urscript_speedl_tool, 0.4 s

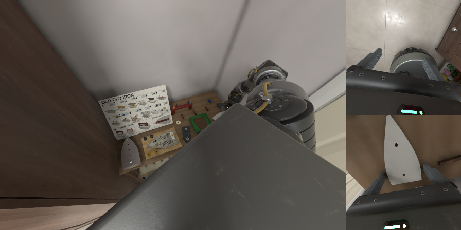R 420 795 555, 0 100 0, -23 0 97, 104. L -278 1039 -444, 0 100 0, -32 0 95, 110. Base. Head -40 55. Camera 1608, 0 82 57, 100 0 0

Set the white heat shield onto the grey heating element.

speedl(in_tool([0.001, 0.000, -0.001, 0.00, 0.00, 0.00]), a=5) # right
rq_move(14) # right
speedl(in_tool([0.000, 0.000, 0.000, 0.00, 0.00, 0.00]), a=5) # left
rq_move(0) # left
set_base([0.000, 0.000, 0.000])
set_head([0.00, 0.00])
